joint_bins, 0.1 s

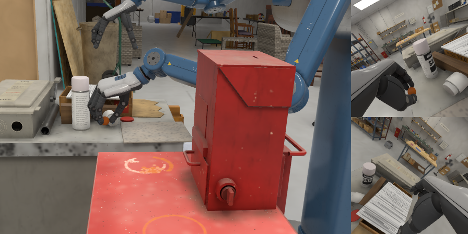R joints 42 58 -46 109 43 -69 43, 749 -364 1090, 0 0 -100, 100 0 0, 136, tips 21 -15 175, 30 148 177, 6 149 178, -18 150 173, -40 147 146. L joints 20 13 -40 91 -6 -56 51, 778 14 881, 22 -18 -96, -98 -5 -21, 23, tips 21 -43 177, 30 -87 178, 6 -88 178, -18 -82 173, -40 -84 155. Torso joints 582. Camera 728 1420 1302, -13 -95 -28, -99 13 4

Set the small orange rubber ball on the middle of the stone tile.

128 128 128 128 128 128 128 255 128 128 128 128 128 128 128 128 128 128 128 128 128 128 128 123 130 127 138 131 119 128 15 128 128 128 128 128 128 128 128 128 128 128 128 128 128 128 128
